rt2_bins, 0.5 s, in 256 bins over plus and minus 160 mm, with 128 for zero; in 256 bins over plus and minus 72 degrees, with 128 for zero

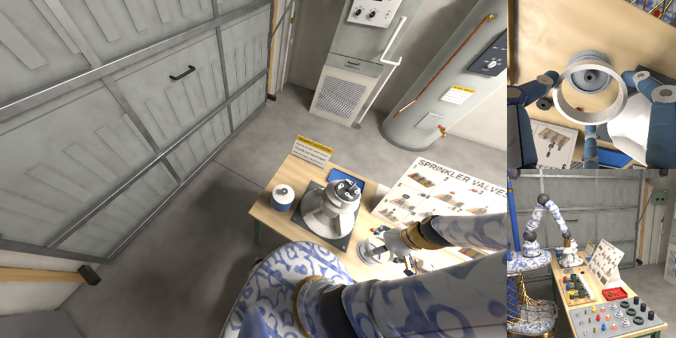R 350 -142 799, 0 0 -100, 16 99 0, 91, tips 0 -55 147, 46 25 147, -47 25 147. Base. Camera 0 190 1483, 48 31 -82, 54 -84 0

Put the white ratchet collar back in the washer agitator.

0 139 150 217 128 128 128 119 128 128 128 128 128 128 128 128 128 128 128 128
